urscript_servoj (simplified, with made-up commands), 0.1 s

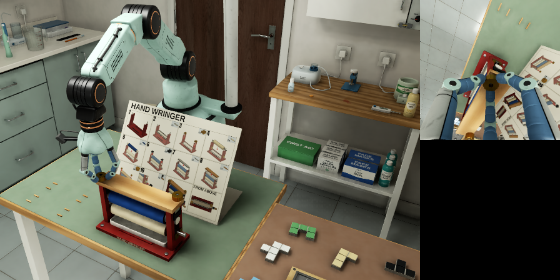R joints -13 40 67 -1 68 -164, 598 134 182, 0 1 -100, -100 6 0, 23, tips 0 -18 146, 17 10 146, -18 11 146. Torso joints 301. Base. Camera 1246 833 816, -76 -41 -50, -48 88 1
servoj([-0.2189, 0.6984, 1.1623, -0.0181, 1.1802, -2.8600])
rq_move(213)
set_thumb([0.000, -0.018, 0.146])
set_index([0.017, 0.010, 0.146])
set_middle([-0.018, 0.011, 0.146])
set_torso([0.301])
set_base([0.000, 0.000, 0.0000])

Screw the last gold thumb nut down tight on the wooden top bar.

servoj([-0.2188, 0.6995, 1.1666, -0.0177, 1.1726, -2.4850])
rq_move(239)
set_thumb([0.000, -0.007, 0.141])
set_index([0.001, 0.003, 0.137])
set_middle([0.000, 0.003, 0.137])
